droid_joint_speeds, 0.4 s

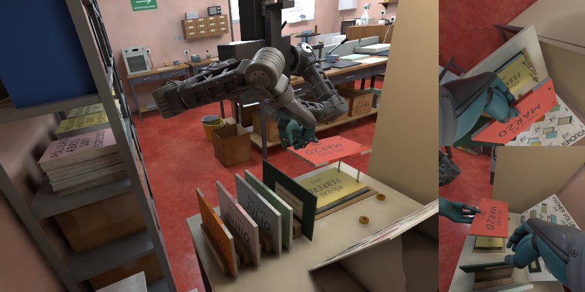R joints 86 66 -71 90 109 -87 -25, 520 -346 265, -25 -6 -97, 57 80 -19, 15, tips 15 32 125, 24 62 125, 7 62 125, -10 41 66. L joints 46 -2 -82 107 -10 -102 -109, 446 -145 159, 98 -17 6, -7 -5 100, 4, tips 16 -33 124, 21 -52 126, 5 -51 125, -12 -49 121. Torso joints 303. Base. Camera 918 -785 569, -78 43 -45, 54 83 -12

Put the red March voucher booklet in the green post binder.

[-0.36, 0.26, 0.12, -0.23, 0.44, 0.03, -1.56, 0.84, 0.000, 0.000, 0.000, 0.000, 0.000, 0.000, 0.000, 0.000, 0.000, 0.000, 0.000, 0.000, -0.06, 0.05, 0.00, -0.08, 0.11, 0.09, 0.04, 1.00, 0.000, 0.000, 0.000, 0.000, 0.000, 0.000, 0.000, 0.000, 0.000, 0.000, 0.000, 0.000, 0.002, 0.000, 0.000, 0.000]
